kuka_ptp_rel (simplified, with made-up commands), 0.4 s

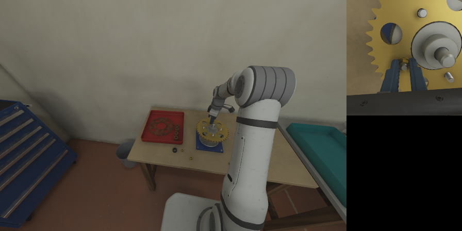R joints 0 30 99 0 52 113, 604 1 143, 0 -1 -100, -93 38 0, 15. Torso joints 465. Base. Head 10 42. Camera 6 165 703, 73 13 -67, 18 -98 0

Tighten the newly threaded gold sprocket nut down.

PTP_REL {A1 0.03, A2 -0.03, A3 -0.14, A4 -0.01, A5 0.36, A6 -18.03}
GRIP(0.0)
